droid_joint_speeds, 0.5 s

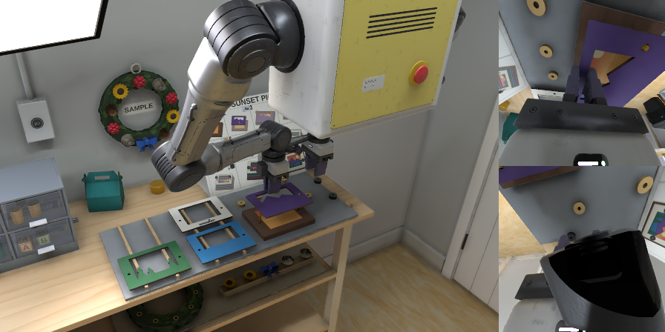R joints 38 44 -90 115 40 -75 -11, 304 -177 113, 0 0 -100, 100 -2 0, 36. L joints 29 14 -81 97 31 -89 -12, 306 -18 92, 0 1 -100, -100 1 0, 13. Torso joints 723. Base. Camera -609 592 814, 74 -43 -51, -50 -87 1

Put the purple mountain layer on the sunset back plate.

[0.00, 0.00, 0.00, 0.00, 0.00, 0.00, 0.00, 0.62, -0.02, -0.01, -0.01, -0.07, -0.02, 0.06, -0.02, 1.00, 0.000, 0.000, 0.000, 0.000]
